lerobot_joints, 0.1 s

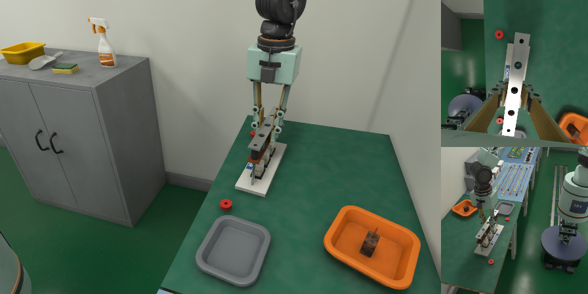R joints 46 44 98 0 38 -40, 589 -586 128, 0 0 -100, -11 -99 0, 31. Torso joints 148. Base. Camera -114 -667 543, 79 25 -56, 30 -95 0
{"j1.pos": 46.3, "j2.pos": 44.2, "j3.pos": 98.1, "j4.pos": -0.2, "j5.pos": 37.6, "j6.pos": -39.8, "grip.pos": 18, "t1.pos": 148.4, "forward.pos": 0.0, "left.pos": 0.0, "turn_left.pos": 0.0}

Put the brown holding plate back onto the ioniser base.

{"j1.pos": 46.3, "j2.pos": 44.5, "j3.pos": 98.0, "j4.pos": -0.2, "j5.pos": 37.4, "j6.pos": -39.9, "grip.pos": 0, "t1.pos": 148.4, "forward.pos": -0.2, "left.pos": 0.0, "turn_left.pos": 0.0}
